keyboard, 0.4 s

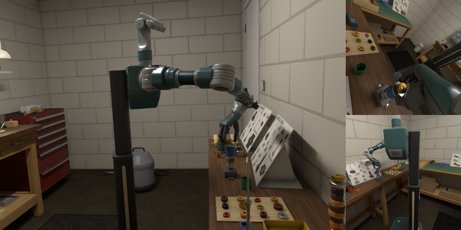R 265 333 1319, 0 100 1, -90 1 -43, 40, tips 15 19 124, 24 74 125, 6 75 125, -10 40 66, -22 39 58. Base. Camera 515, -1 14 99, 100 5 0

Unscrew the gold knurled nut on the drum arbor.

> a2 e48 x7 thumb 0 5 -1 index 0 -4 0 middle 0 -4 0
